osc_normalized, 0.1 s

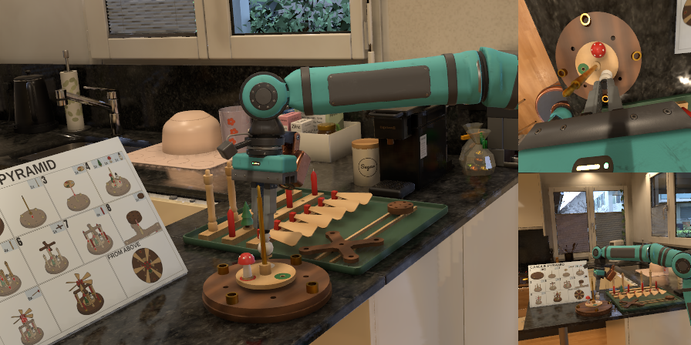R 680 287 1038, 2 17 -99, 98 -20 -2, 11. Camera 111 1480 1469, 42 -87 -25, -91 -41 -8

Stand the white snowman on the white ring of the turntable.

[0.000, 0.001, -0.012, 0.000, 0.000, 0.000, 1.00]
